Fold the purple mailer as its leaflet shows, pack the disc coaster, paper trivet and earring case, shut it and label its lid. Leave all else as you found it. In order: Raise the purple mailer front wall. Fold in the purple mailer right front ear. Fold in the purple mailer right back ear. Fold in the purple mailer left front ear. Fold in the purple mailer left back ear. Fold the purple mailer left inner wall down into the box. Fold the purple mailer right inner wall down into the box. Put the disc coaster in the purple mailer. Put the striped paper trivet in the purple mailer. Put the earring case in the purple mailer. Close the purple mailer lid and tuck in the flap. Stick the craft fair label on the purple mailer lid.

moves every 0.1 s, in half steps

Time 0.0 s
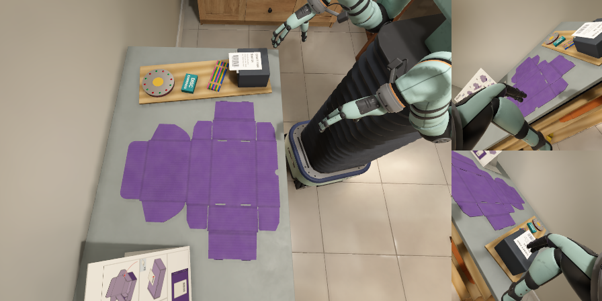C571 R552643396500600500402500479081t513490603i518589604m503590605e630642421 L574633317500600500598500521081t513510603i518411604m503410605e648640318

R503496501 L503496501
B501503499
B503511495
B505521491
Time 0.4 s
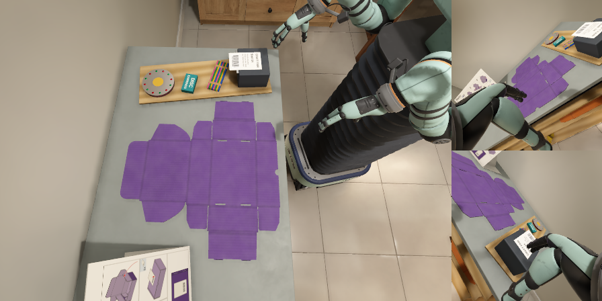C571 R552643396500600499402500480081t513490603i518589604m503590605e631642419 L574632317500600499598500520081t513510603i518411604m503410605e648640316

B508532487
B511541482
B513549479
L499500496 B515555477
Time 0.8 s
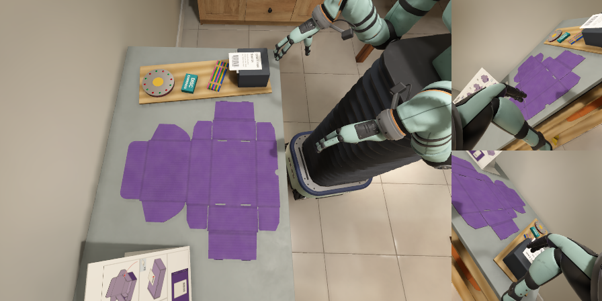C571 R553643380500600500401500486081t513490603i518589604m503590605e632642402 L570632299500600500599500514081t513510603i518411604m503410605e644640299

B516559474
B517562473
B517563473
R501498497 B517561474
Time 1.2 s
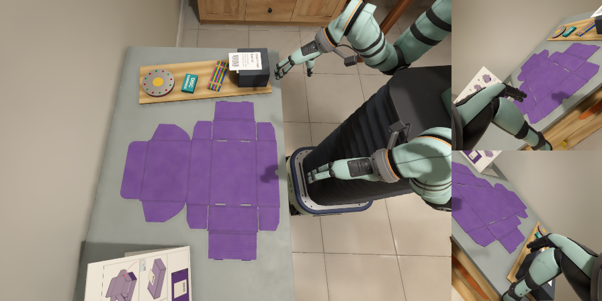C571 R552643360500600500400500494081t513490603i518589604m503590605e633642376 L562633279500600500600500506081t513510603i518411604m503410605e636640272

B516558475
B514553477
B512546480
B510538484
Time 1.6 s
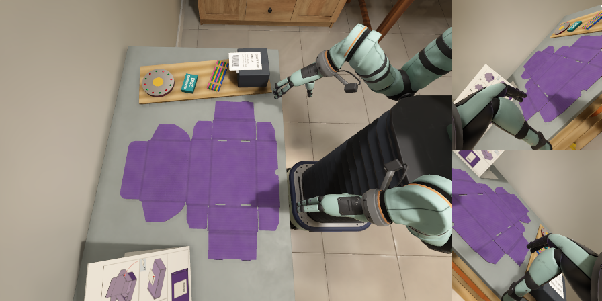C571 R550643345500600500400500500081t513490603i518589604m503590605e632642354 L555633263500600500600500500081t513510603i518411604m503410605e628640250

B508529488
B505519492
hold
hold
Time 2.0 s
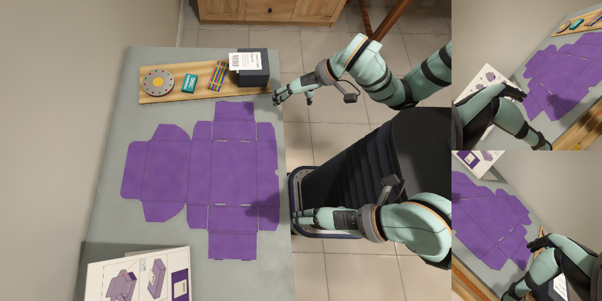C571 R549643339500600500400500503081t513490603i518589604m503590605e631642346 L552633257500600500600500497081t513510603i518411604m503410605e624640242

hold
hold
hold
hold
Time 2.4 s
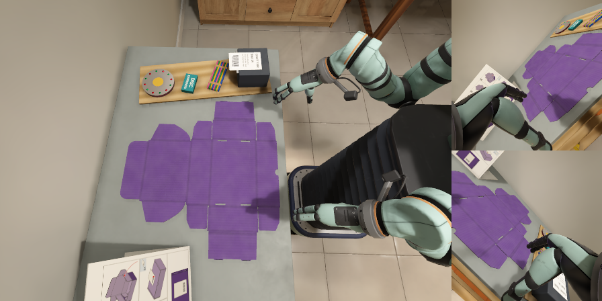C571 R549643340500600500400500503081t513490603i518589604m503590605e631642346 L552633258500600500600500497081t513510603i518411604m503410605e624640242

hold
Li499500500m500510501
Li497500500m500537490
Li496500500m501549470
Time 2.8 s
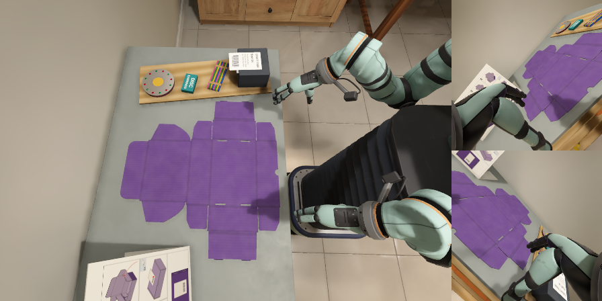C571 R549643340500600500400500503081t513490603i518589604m503590605e631642346 L552633258500600500600500497080t513510603i517411604m503425605e624640242

Li496500500m502537462
Lm502517470
hold
Lm500502494
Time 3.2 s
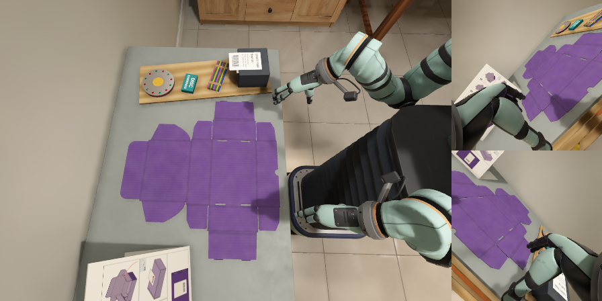C571 R549643340500600500400500503081t513490603i518589604m503590605e631642346 L552633258500600500600500497060t513511603i513412604m505463566e624640242

Lm500500496
hold
Ri498500500m500490501
Ri497500500m500463490
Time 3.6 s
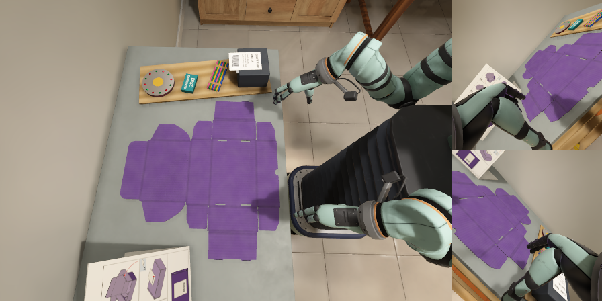C571 R549643340500600500400500503081t513490603i517589604m503583606e631642346 L552633258500600500600500497060t513511603i513412604m505463562e624640242

Ri496500500m501451469
Ri497500500m502463462
Rm501483471
Ri499500500
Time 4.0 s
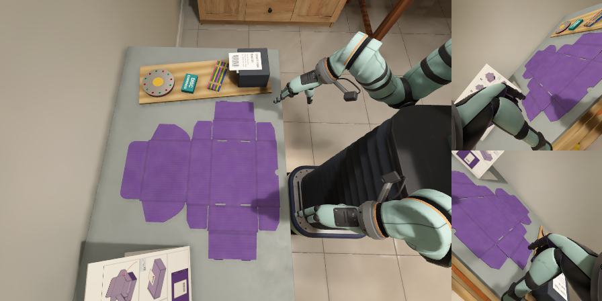C571 R549643340500600500400500503061t513490603i513589604m505538568e631642346 L552633258500600500600500497060t513511603i513412604m505463562e624640242

Rm500498494
Rm500500496
R485498503t500505501i500496501e485498520 L484504494t500495501i500505501e486500476
R449504511t500509500i500491499e452490560 L447520483t500491500i500510496e454496423
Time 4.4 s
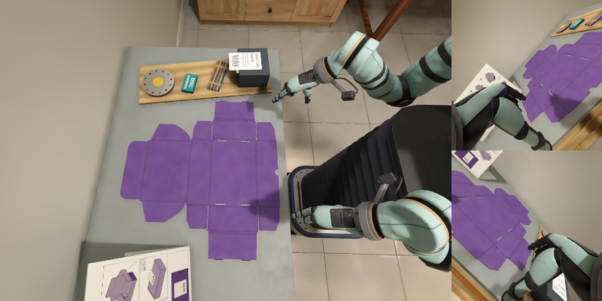C571 R548643340500600500400500503059t513491604i513588604m505537563e629642347 L550633257500600500600500497058t513509604i513414605m505463562e623640240

R421508516t500511496i500489496e430480588 L416532473t500489496i500512491e430484385
R410508518t500513489i500488488e423468592 L403536470t500487489i500509488e427468380
R410510518t500512487i500489488e429464566 L405534469t500488487i500509489e437464410
R414512521t500510490i500491491 L409534468t500490490i500503494e448466446
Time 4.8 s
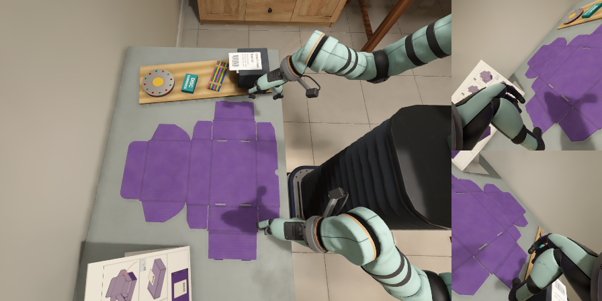C571 R526646345501600500400501503032t513508593i513569593m505537563e613635365 L527643251501600499600499498032t513492593i513431593m505463562e607634217

R417514521500500500500t500506499i500495500m500500499 L411532470503500501500t500496495i500504497e448466468
R418518518499500496500t500498499i500501499 L409532471501500497500t500497498i500503499
R415522518498500494500t500502499i500499499 L406534470501500494500t500497499i501505499
R415526518500500493500t500502498 L406534470502500492500t500499500i500501500
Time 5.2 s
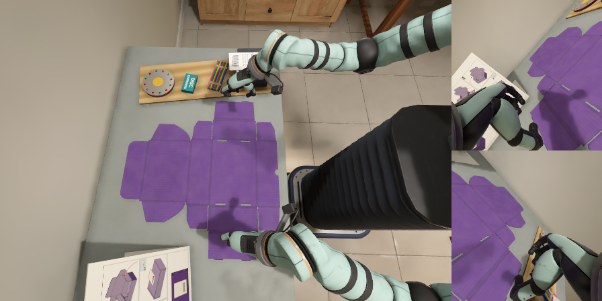C571 R509651349505600500400505503029t513510592i513567592m505537562e598627367 L509650245505600500600495498026t513487590i513434591m505463562e594626214

R415528518500498493500 L406534470502500492500t500497500i500503500
R418528518500498493500 L406534470500500493500t500500501i500499500
R435522516501500494500 L427526475499500496500i500499500
R470508509 L468508488t500501500
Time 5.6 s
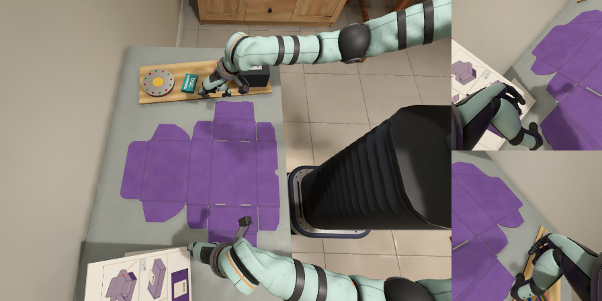C571 R491658353513599500401513502026t513513591i513566591m505537562e583613364 L489658239513599500599487498025t513486591i513435591m505463562e579612218

L496496498
L504494499
hold
hold
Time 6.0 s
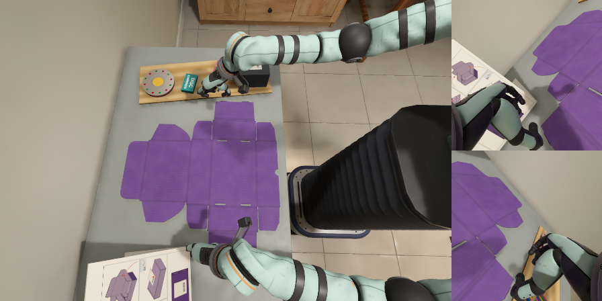C571 R491658353512599500401512502026t513513591i513566591m505537562e582612364 L489657239512599500599488498026t513487590i513434591m505463562e578611218

hold
hold
R503494498
L506494501
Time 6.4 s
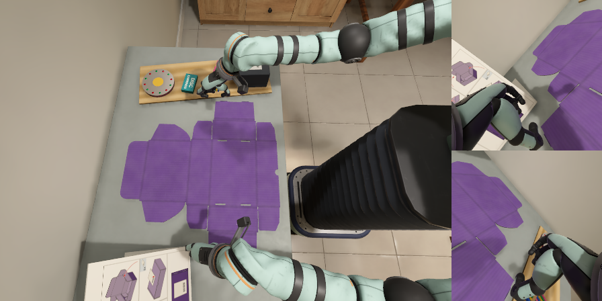C571 R491658353512599500401512502026t513513591i513566591m505537562e582612363 L488658239512599500599488498026t513487590i513434591m505463562e578611218

hold
hold
hold
R503498501
R503508501e497508495 L503508501e496508508
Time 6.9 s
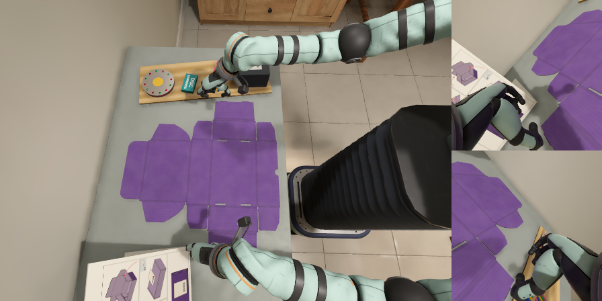C571 R491658353512599500401512502026t513513591i513566591m505537562e582612363 L489658239512599500599488498026t513487590i513434591m505463562e578612218

R503524501e494528492 L503526501e496532512
R503540501499500498500e496546491 L503542501499500498500e496550512
R502548499e495554489 L502546499e496556512
R502544499e496554491 L500542500e498556511
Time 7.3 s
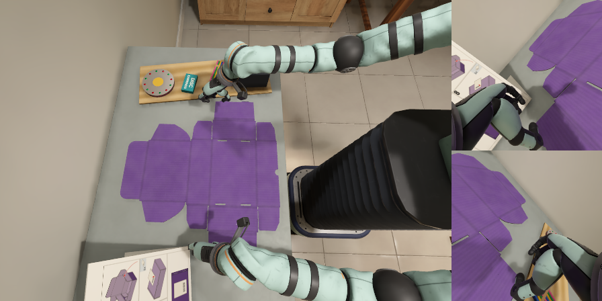C571 R491665353513599499401513502026t513513591i513566591m505537562e582622362 L489665239513599500599487498026t513487590i513434591m505463562e578621221

R503532501e497552492 L503532501e500554510
R503514501501500502500e497548492 L504516499e498550508
R503498498e497524492 L503498501501500502500e498526508
hold
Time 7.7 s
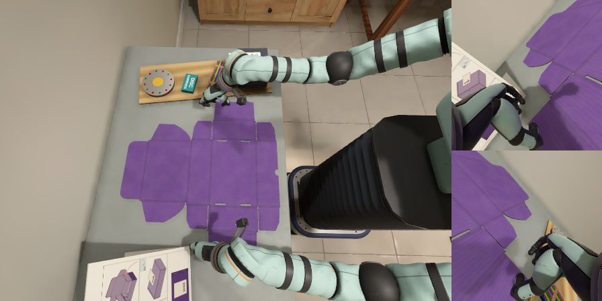C571 R491672353512599500401512502026t513513591i513566591m505537562e582632360 L489672239512599500599488498026t513487590i513434591m505463562e578632222

hold
L504500499
hold
R502506503 L503506501
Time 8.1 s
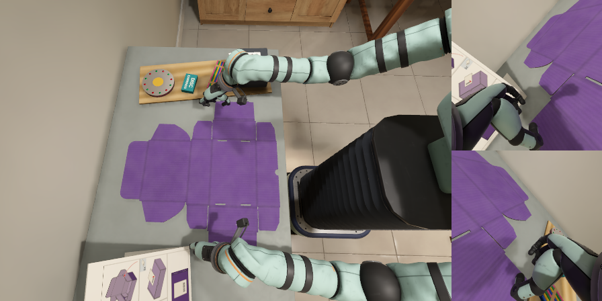C571 R491671353512599500401512502026t513513591i513566591m505537562e582631360 L489671239512599500599488498026t513487590i513434591m505463562e578632222

R505524507 L503526505498500501500
R507538507 L505538507
R509536506 L505536504
R508528504 L507528503
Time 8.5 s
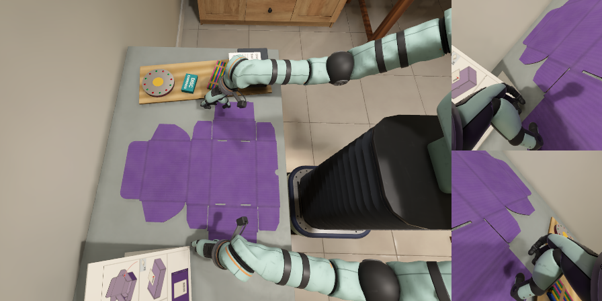C571 R492678354512599500401512502026t513513591i513566591m505537562e583633361 L489678240512599500599488498026t513487590i513434591m505463562e579632223

R506520501 L506522501500500500500
R510514500 L510514500
R520506498 L520504498
R530498498 L530500498
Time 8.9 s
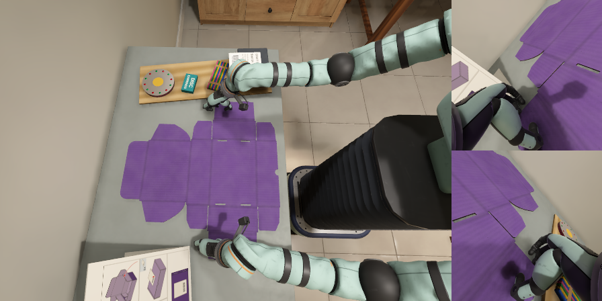C571 R494682354512599500401512502026t513513591i513566591m505537562e585635361 L491682240512599499599488498026t513487590i513434591m505463562e581634223

R538498498 L538500498
R542500498 L542500498499502498500
R549500497500502500500i500500501 L547500497i500501501
R554498497 L551500496
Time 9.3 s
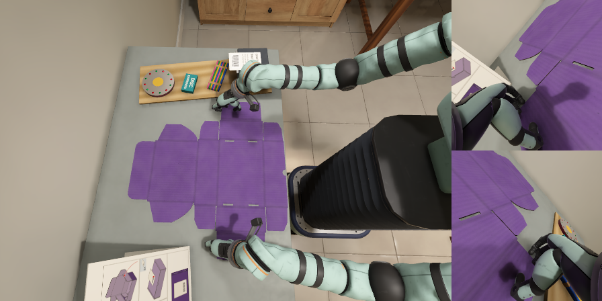C571 R503682354511599500401511503026t513513591i513566591m505537562e594642362 L500682239512599499599488497026t513487590i513434591m505463562e589641221

R555498496i500499501e542524515 L551500496
R555500496e542520522 L551500496
R555500496e542520512 L554500497
R555500496501502497500e542522505 L554500497501502497500
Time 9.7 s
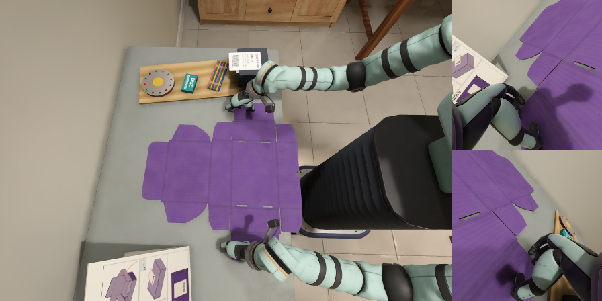C571 R513682353511599500401511503025t513513591i513566592m505537562e605647365 L509682238511599499599489497025t513487590i513434591m505463562e599647219

R555500496e542520500 L551500496
R553500495 L550500495
R548500496499500498500 L547500497
R544500496 L542500498500502500500
